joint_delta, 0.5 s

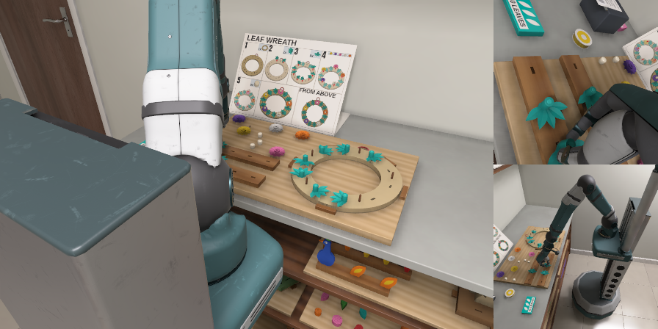R joints -33 33 118 6 0, 456 278 67, -20 -13 -97, 81 53 -24, 2, tips 15 34 125, 16 59 126, 7 44 66. Torso joints 642. Base. Camera -195 -259 595, 69 46 -56, 54 -84 -3

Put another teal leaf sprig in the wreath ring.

R572444504605317498t501508497i501493498m500500499 B500500500
